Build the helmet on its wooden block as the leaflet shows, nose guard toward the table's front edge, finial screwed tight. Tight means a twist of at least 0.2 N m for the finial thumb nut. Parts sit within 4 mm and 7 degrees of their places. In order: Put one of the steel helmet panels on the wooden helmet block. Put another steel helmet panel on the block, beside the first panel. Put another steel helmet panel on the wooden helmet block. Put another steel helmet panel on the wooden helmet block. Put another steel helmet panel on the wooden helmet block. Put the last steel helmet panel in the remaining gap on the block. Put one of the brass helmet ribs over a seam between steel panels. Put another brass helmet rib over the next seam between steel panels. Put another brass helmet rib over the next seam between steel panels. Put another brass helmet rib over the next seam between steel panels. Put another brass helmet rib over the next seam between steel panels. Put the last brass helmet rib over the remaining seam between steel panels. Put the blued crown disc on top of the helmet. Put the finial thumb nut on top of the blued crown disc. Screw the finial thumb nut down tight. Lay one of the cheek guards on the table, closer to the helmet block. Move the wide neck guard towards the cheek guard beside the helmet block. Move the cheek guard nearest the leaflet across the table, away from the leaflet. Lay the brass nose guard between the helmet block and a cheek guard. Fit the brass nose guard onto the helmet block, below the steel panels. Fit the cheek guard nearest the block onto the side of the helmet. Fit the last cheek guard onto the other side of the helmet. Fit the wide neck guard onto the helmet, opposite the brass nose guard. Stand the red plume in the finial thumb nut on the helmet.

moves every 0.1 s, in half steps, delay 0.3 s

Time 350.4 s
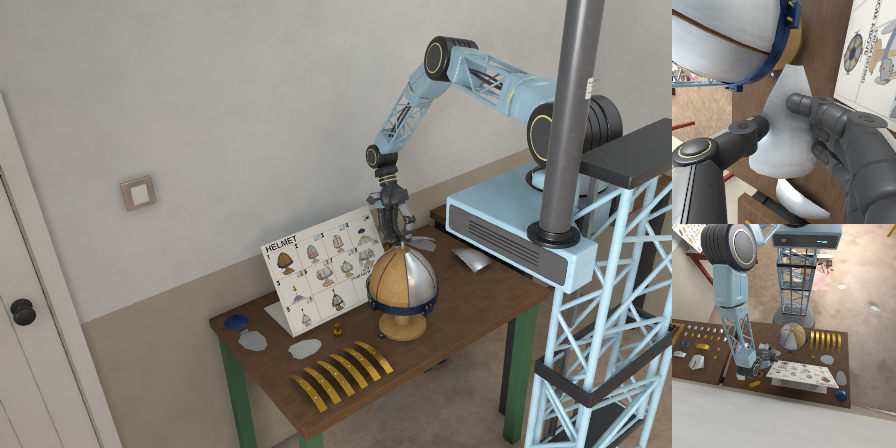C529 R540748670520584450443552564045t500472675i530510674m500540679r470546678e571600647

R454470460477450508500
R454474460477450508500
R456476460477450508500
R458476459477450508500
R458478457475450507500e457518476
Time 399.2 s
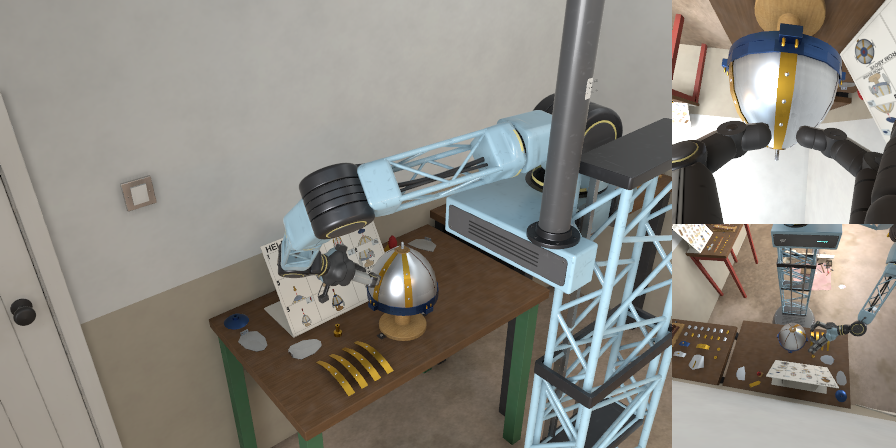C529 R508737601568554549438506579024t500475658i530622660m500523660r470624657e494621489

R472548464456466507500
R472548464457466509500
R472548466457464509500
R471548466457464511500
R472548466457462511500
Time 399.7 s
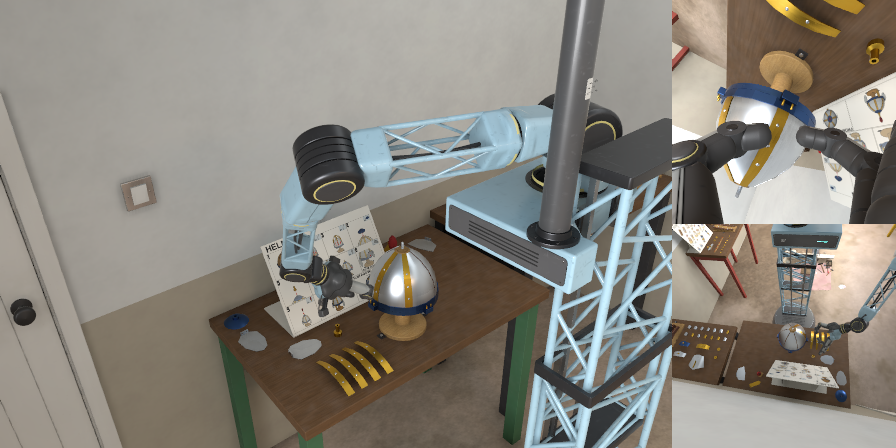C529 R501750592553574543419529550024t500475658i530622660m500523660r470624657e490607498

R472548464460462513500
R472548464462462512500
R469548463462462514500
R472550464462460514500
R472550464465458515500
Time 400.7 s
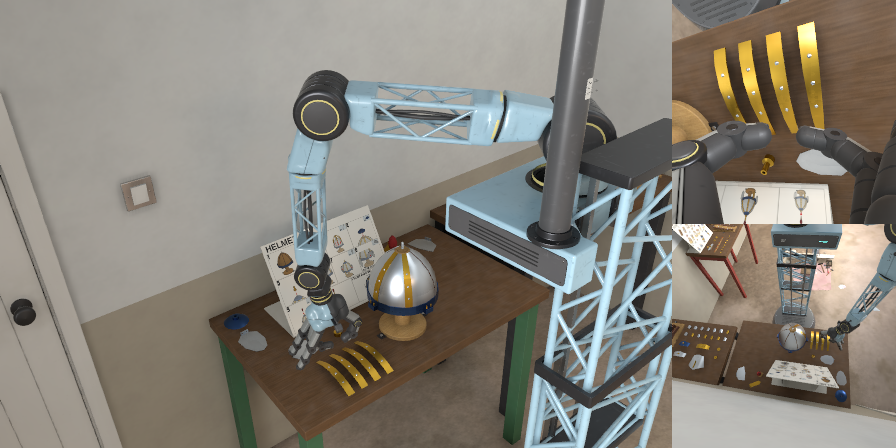C529 R484776573516598509408518464024t500475658i530622660m500522660r470624657e489594547

R493518487488486509500
R498510494
hold
R499500498500500500500
hold
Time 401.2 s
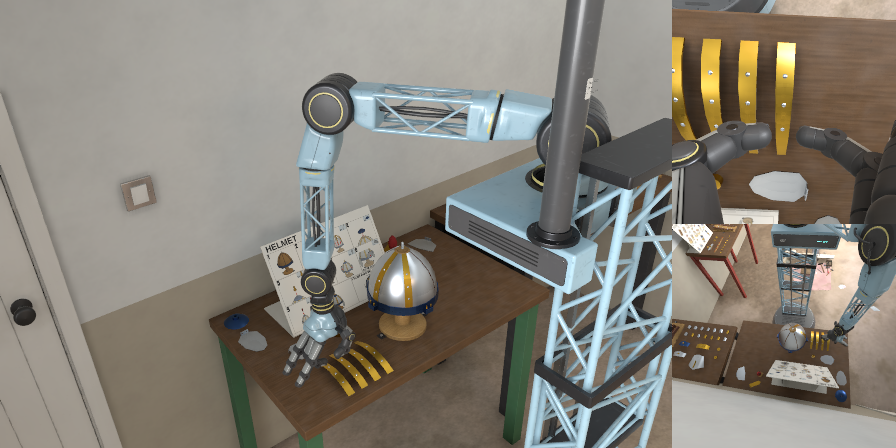C529 R480784566505600495418501443024t500475658i530622660m500522660r470624657e493600568

R500500500
hold
hold
R501514502
R501528504
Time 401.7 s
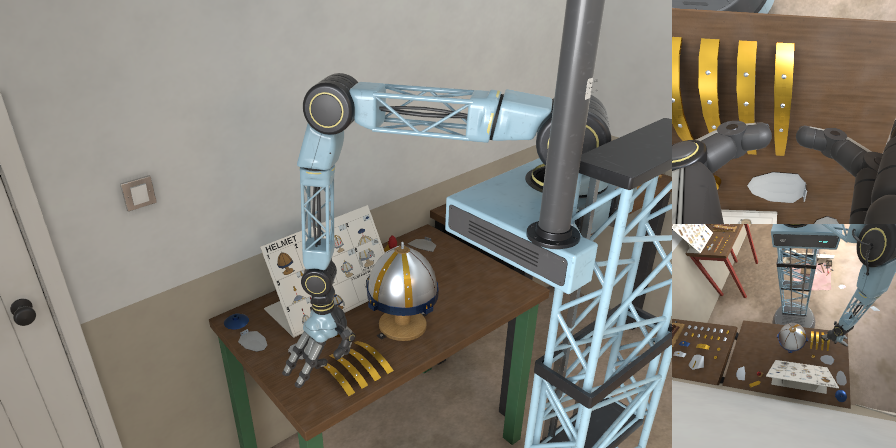C529 R480784566504600495418501443024t500475658i530622660m500522660r470624657e494601569

R501534504498500501500
R501528502
R501522502501500502500
R502520499
R500514500
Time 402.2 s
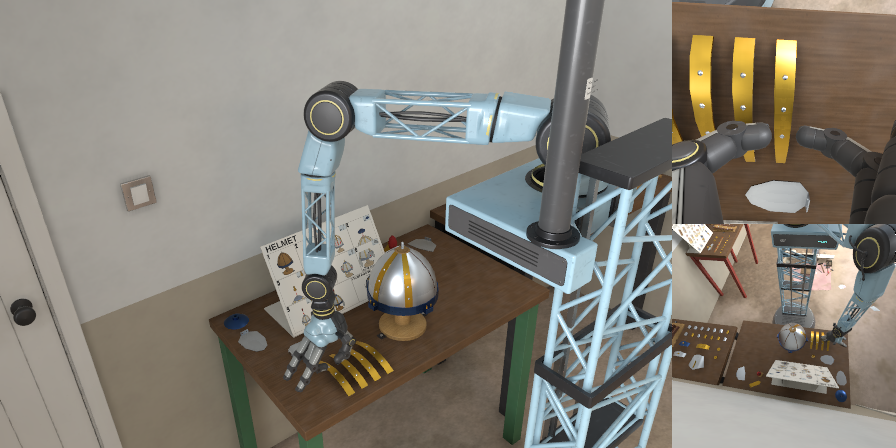C529 R480789567504600494418500443024t500475658i530622660m500522660r470624657e494605570

hold
hold
Rt500502500i500503497m500498500
Rt500505500m500495500
hold
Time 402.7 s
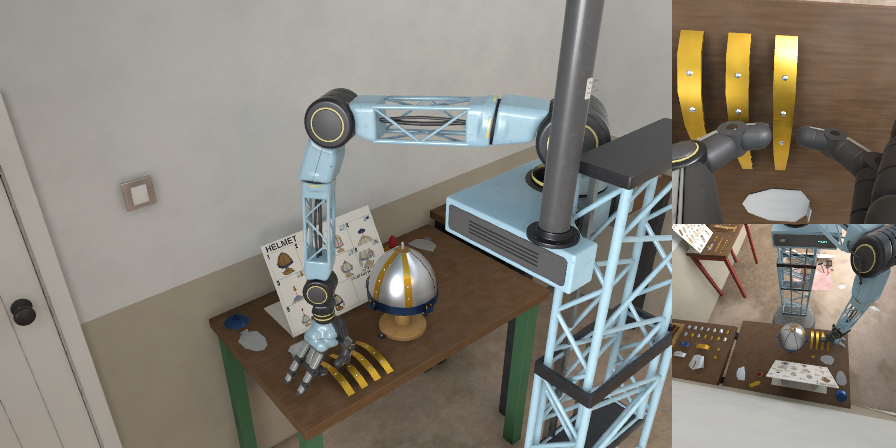C529 R480793567504600495418500443024t500475658i530622660m500522660r470624657e494609571

Rt500504500m500495500
Rt500503500m500495500
Rt500503500
Rt500500499m500499500
Rt500505496i500502498m500490494r500497502
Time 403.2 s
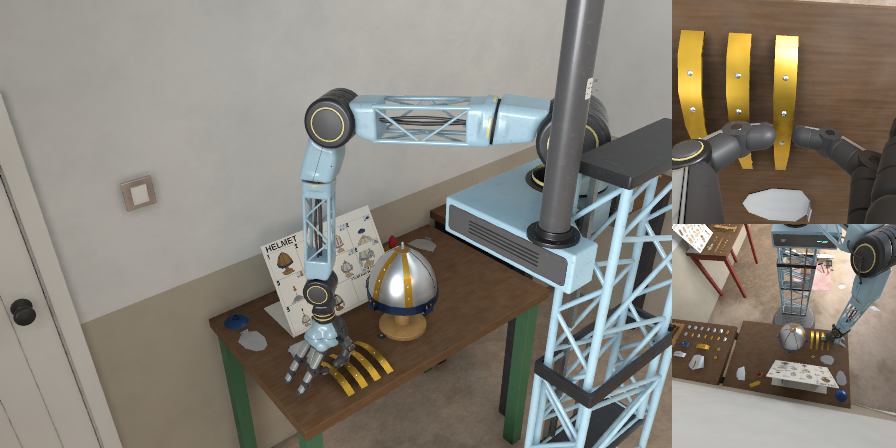C529 R480793567504600495418500443014t500480658i530621661m500517660r470624657e494609571

Rt500511493i500499501m500481488r500494505
Rt500514492i500495504m500476485r500493506
Ri500493506m500478486r500492506
Ri500492506r500492506
Rt500513492i500493505m500479488r500492506
Rt500512493m500481489r500492505
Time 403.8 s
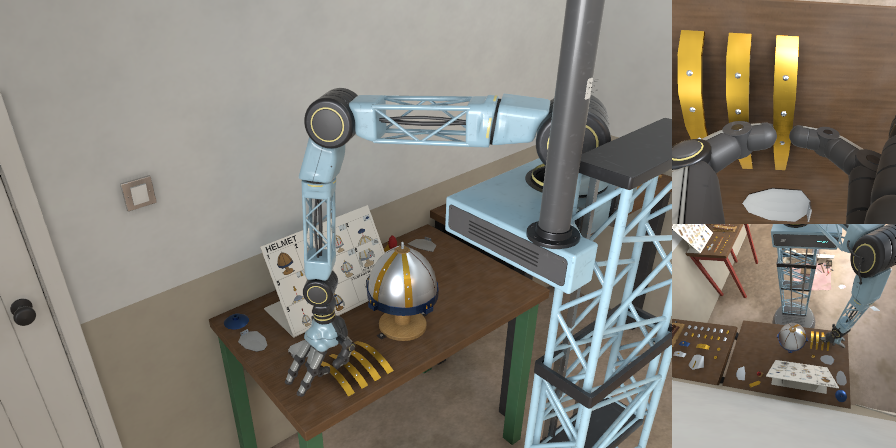C529 R480793567504600495418500443012t500480658i530618663m500516660r470620661e494609571

Ri500499501m500482490r500492505
R500498500t500511494m500483491r500492505
R500486500t500510494i500501499m500484491r500492505
R500470500r500492504
R502452506499506496500t500509495m500485492r500495502
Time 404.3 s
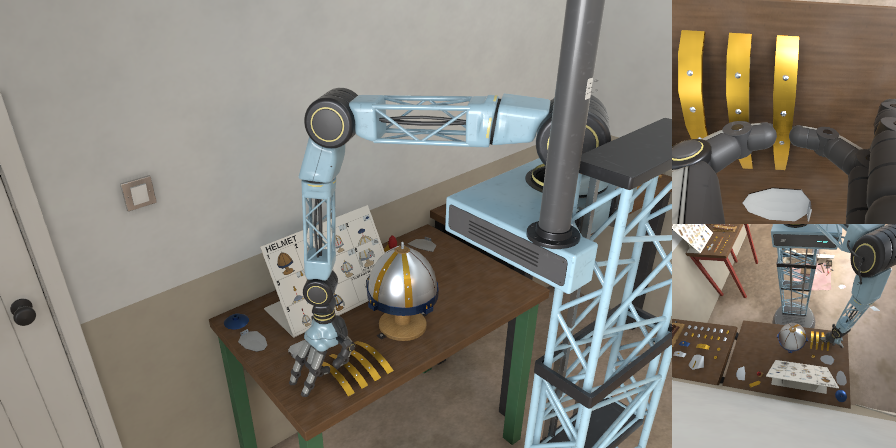C529 R480793567504600495418500443012t500480658i530607671m500516660r470607670e494609571

R505444513502516491500i500497502m500486492r500497501
R505446528504530484500i500496502r500496501
R509454535507542478500
R511460543509548473500m500487493e491480467
R512460546511550472500i500496502e489486457
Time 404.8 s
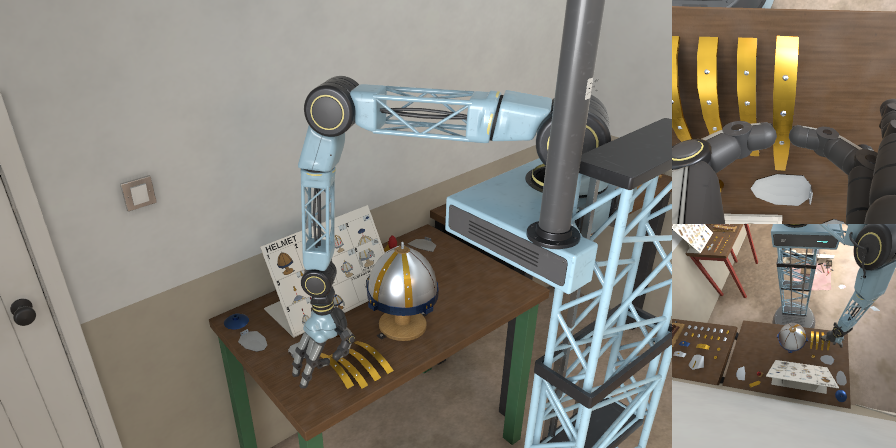C529 R480784568506600495415502447012t500480658i530607671m500515660r470598675e494601570

R512460546515550471500
R514460546518550473500
R512460546522548472500t500508495i500497501
R512460546522546474500i500497501
R513462542524546473500i500497501
